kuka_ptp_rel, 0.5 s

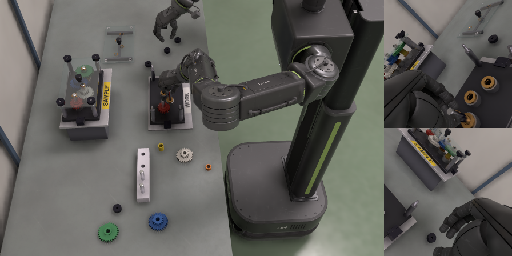R joints 121 54 -124 128 62 -57 74, 481 -165 152, 0 1 -100, 98 18 0, 20, tips 13 23 105, 20 55 105, 6 56 105, -8 34 55, -18 33 50. L joints 102 30 -116 121 45 -60 89, 477 26 84, 6 0 -100, -94 35 -5, 4, tips 13 -30 104, 20 -47 105, 5 -46 105, -9 -35 47, -18 -35 43. Torso joints 711. Base. Camera 457 1000 1173, -3 -60 -80, -100 5 0

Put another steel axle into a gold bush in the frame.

R: GRIP(20.1)
L: PTP_REL {A1 0.39, A2 -0.02, A3 0.31, A4 0.07, A5 0.66, A6 -0.15, A7 -0.26}
L: GRIP(6.1)
L: SET_thumb({thumb_x -0.6, thumb_y 11.5, thumb_z 3.4})
L: SET_index({index_x 0.2, index_y -6.6, index_z 1.8})
L: SET_middle({middle_x 0.4, middle_y -7.1, middle_z 3.1})
